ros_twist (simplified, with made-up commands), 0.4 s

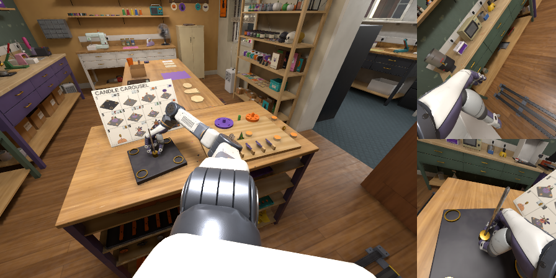R 414 -625 47, -5 39 -92, 99 17 2, 12, tips 15 28 124, 16 64 125, 6 44 65, -10 41 57, -21 41 52. L 555 313 247, 0 0 -100, -100 0 0, 96, tips 15 12 123, 21 -106 124, 4 -106 125, -13 -107 122, -28 -104 102. Base. Head -81 37. Camera 64 -86 577, 13 -78 -61, -99 -16 0

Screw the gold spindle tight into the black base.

right_twist: {linear: {x: -0.003, y: 0.000, z: -0.001}, angular: {x: -0.03, y: 0.00, z: -1.81}}
right_gripper: {position: 0.000}
right_thumb: {thumb_x: 0.000, thumb_y: 0.000, thumb_z: 0.000}
right_index: {index_x: 0.000, index_y: 0.000, index_z: 0.000}
right_middle: {middle_x: 0.000, middle_y: 0.003, middle_z: -0.002}
right_ring: {ring_x: -0.002, ring_y: 0.002, ring_z: -0.001}
right_little: {little_x: -0.001, little_y: 0.002, little_z: -0.002}
left_twist: {linear: {x: 0.000, y: 0.000, z: 0.000}, angular: {x: 0.00, y: 0.00, z: 0.00}}
left_gripper: {position: 0.096}
left_thumb: {thumb_x: 0.000, thumb_y: 0.000, thumb_z: 0.000}
left_index: {index_x: 0.000, index_y: 0.000, index_z: 0.000}
left_middle: {middle_x: 0.000, middle_y: 0.000, middle_z: 0.000}
left_ring: {ring_x: 0.000, ring_y: 0.000, ring_z: 0.000}
left_little: {little_x: 0.000, little_y: 0.000, little_z: 0.000}
cmd_vel: {linear: {x: 0.000, y: 0.000}, angular: {z: 0.000}}
head: {pan: 0.00, tilt: 0.00}
